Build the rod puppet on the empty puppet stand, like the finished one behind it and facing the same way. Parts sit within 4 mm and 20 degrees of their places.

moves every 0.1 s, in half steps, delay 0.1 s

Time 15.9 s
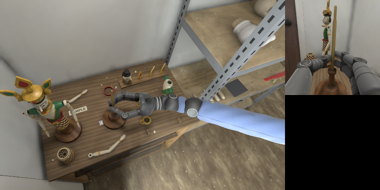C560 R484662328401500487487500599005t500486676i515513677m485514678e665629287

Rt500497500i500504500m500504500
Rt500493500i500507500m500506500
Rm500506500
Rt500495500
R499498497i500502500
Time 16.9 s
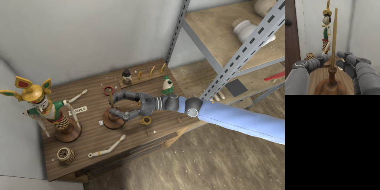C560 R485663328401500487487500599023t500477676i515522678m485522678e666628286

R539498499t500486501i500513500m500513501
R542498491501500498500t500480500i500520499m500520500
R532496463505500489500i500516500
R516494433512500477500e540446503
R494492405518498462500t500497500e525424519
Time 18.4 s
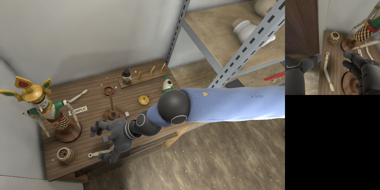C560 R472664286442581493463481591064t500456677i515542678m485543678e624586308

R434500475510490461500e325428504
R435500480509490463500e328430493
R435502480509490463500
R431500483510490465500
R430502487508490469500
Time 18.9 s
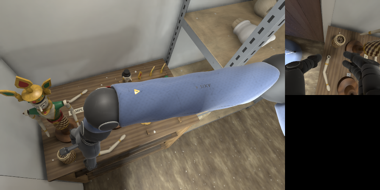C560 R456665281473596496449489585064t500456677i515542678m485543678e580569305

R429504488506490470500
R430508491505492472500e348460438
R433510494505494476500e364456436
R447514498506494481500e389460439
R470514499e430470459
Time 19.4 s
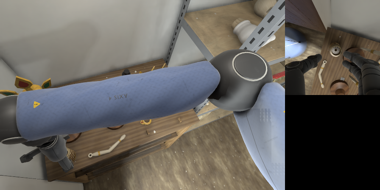C560 R439667280497600499441499581064t500456677i515542678m485543678e544558291

R490516498502498496500e473488482
R502508501e490486492
Re497490497
hold
hold
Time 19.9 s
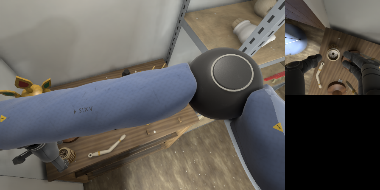C560 R437670280501600500439500580064t500456677i515542678m485543678e540554288

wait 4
R501498498
hold
hold
R502508501
R503520503
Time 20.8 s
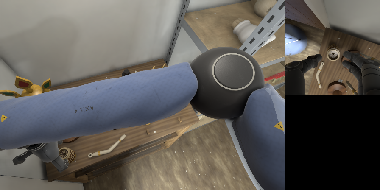C560 R437671280500600500439500580064t500456677i515542678m485543678e540555288

R503536503
R502546501e496528500
R501540498
R501524498
R499508497
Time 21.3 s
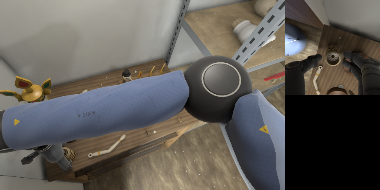C560 R437681281501600500439500580064t500456677i515542678m485543678e539560288

hold
hold
Rt500505500i500495500m500495500
hold
Rt500505500i500495500
Rt500505500i500494500m500495500
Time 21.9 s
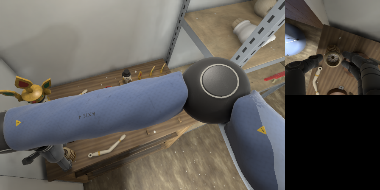C560 R437681281500600500439500580055t500460677i515538678m485538678e539560288

Rt500505500i500494500m500495500
Rt500505500i500494500m500495500
Rt500505500i500494500m500495500
Rt500499500i500499499m500495500
Rt500501499i500498499m500500501
Rt500506499i500495499m500498500
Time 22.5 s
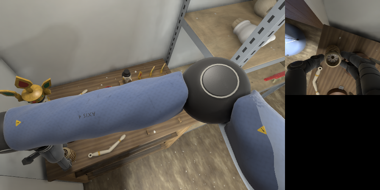C560 R437681281500600500439500580047t500464677i515533678m485533679e539560288

Rt500511498i500493499m500496499
Rt500512497i500491498m500493498
hold
Ri500490498m500492498
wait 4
R501486498
R505474498
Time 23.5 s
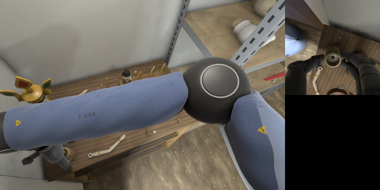C560 R437681281500600500439500580044t500466676i515533678m485532678e539560288

R519456497499494502500
R536442495499486502500
R556426499500474500500e553438519
R569414500500464500500
R573406506500456500500
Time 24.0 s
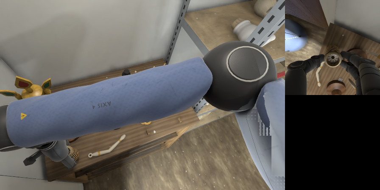C560 R446667281499600501429499570044t500466676i515533678m485532678e552547293

R575406513499450497500
R572404521499446497500e570422509
R567402525499442497500e570416503
R564402533499438497500e571416496
R560404538499436497500e566424492
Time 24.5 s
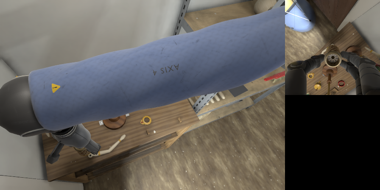C560 R465642286499600501404499529044t500466676i515533678m485532678e572525295

R553402545499436497500e559428487
R548402552501438498500e555426481
R543404559501438498500e546430478
R538406565499440497500e536436476
R530412575499444497500e521444474
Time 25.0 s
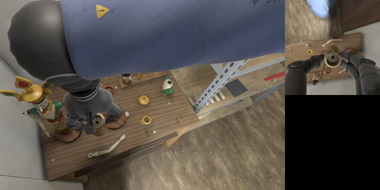C560 R479617300499600500404499471044t500466676i515533678m485532678e587505290

R521420582501446498500e508446469
R512436583500454500500e489438459
R505450578500464500500e475450462
R499474566503472499500
R496498552503480499500
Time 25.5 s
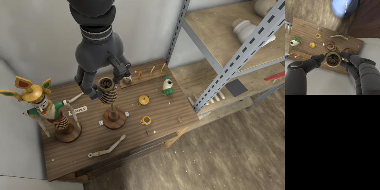C560 R484600321499600499424499435044t500466676i515533678m485532678e585492282

R496524535503486499500
R496536520502488501500e490534520
R497532507502492501500e495534522
R497520501e497522514
R498508495
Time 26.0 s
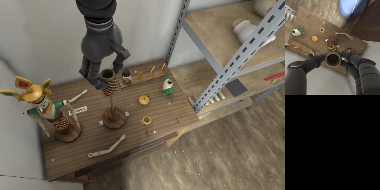C560 R483607329500600500432500427044t500466676i515533678m485532678e583498285

R498502495
R499498497
hold
hold
hold
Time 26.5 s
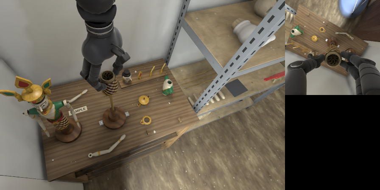C560 R483608329500600500432500427044t500466676i515533678m485532678e583498285

hold
hold
R497496497
hold
R498496495
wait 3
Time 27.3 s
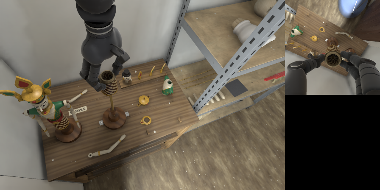C560 R483608328500600500432500427044t500466676i515533678m485532678e583498285

R500502496
R502506494
R502510494
R500512496
R497518497
R497522497
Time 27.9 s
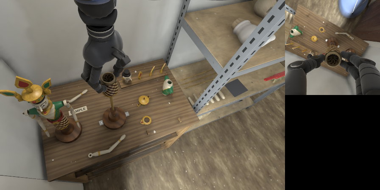C560 R483611328500600500432500427044t500466676i515533678m485532678e583500286

R499530497
R499540497
R499554497
R500566496e492540520
R500574496t500510498m500491497e490544520
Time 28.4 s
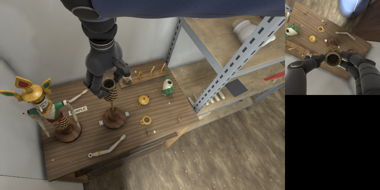C560 R483622328500600500432500427044t500466676i515533678m485532678e583507290

R497572497e489548521
R499572497e491550522
R499570497e492548520
R502570496e490550520
R499564497e491544516
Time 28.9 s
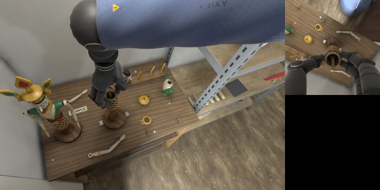C560 R483643328500600500432500427044t500465677i515532678m485531678e581519295

R499548497
R499530497
R499514497
R499506497
hold
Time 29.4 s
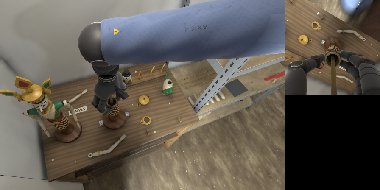C560 R483653328500600500432500427044t500465677i515532678m485531678e580524297

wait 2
R499498497t500505499i500496499m500496499
Rt500501500i500499500m500499500
Rt500499500i500502500m500501500
Rt500497500i500503500m500503500
Rt500496500i500504500m500504500
